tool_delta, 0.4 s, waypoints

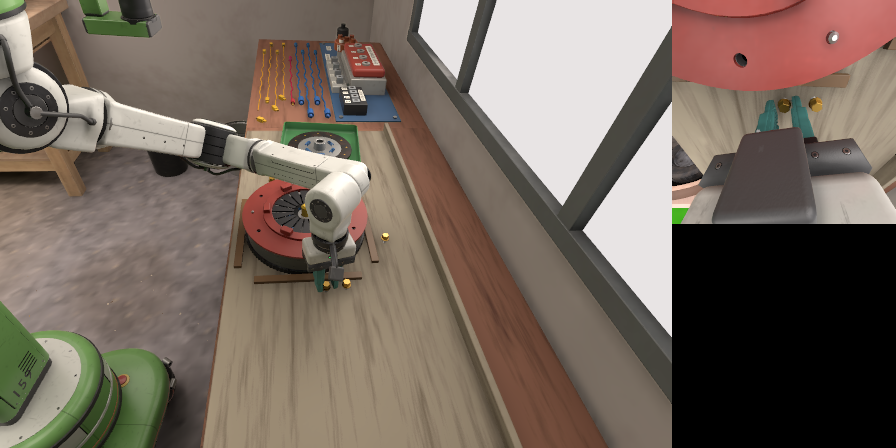R 17 635 506, 0 100 0, 95 0 32, 23. Base. Camera 696, 4 68 73, 100 -6 0

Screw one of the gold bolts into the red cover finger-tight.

R500500500500500500485 B500500500
